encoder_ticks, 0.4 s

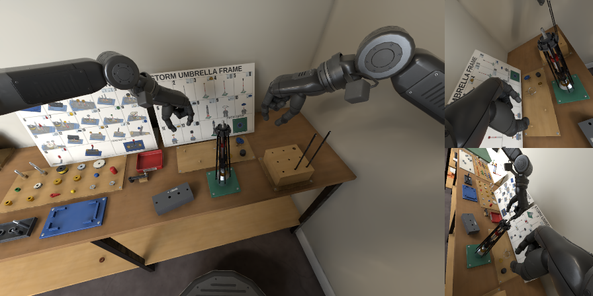R joints 90 53 -67 108 101 -63 -9, 468 -117 307, 8 16 -98, 43 89 18, 6, tips 15 31 124, 15 62 125, 6 44 74, -10 40 66, -21 39 59. L joints 111 45 -108 94 109 -46 -12, 537 139 222, 0 0 -100, -57 82 0, 20, tips 15 -22 124, 15 -71 125, 6 -44 75, -10 -40 66, -21 -39 59. Torso joints 256. Base. Head 1 44. Camera 111 1 593, 67 1 -74, 2 -100 0
3077,2647,1287,3282,3197,1333,1951,6,15,31,124,15,62,125,6,44,74,-10,40,66,-21,39,59,3314,2558,816,3120,3286,1519,1915,20,15,-22,124,15,-71,125,6,-44,75,-10,-40,66,-21,-39,59,256,0,0,2048,2061,2547

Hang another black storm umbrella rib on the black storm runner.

3061,2751,1288,3304,3166,1356,2093,6,15,31,124,15,62,125,6,44,75,-10,40,66,-21,39,59,3315,2557,816,3120,3286,1519,1915,20,15,-21,125,15,-71,125,6,-43,74,-10,-41,67,-21,-39,59,255,0,0,2048,2059,2547
